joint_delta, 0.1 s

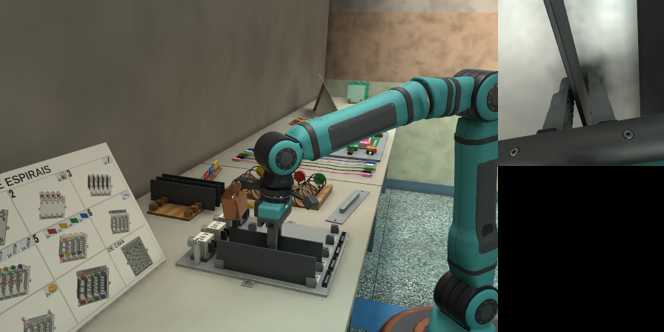R joints -29 3 103 0 73 41, 606 297 891, 0 0 -100, 21 98 0, 17. Base. Camera 543 1214 1348, 13 -95 -27, -99 -14 2

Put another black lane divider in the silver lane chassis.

R500496481500523500500 B500500500
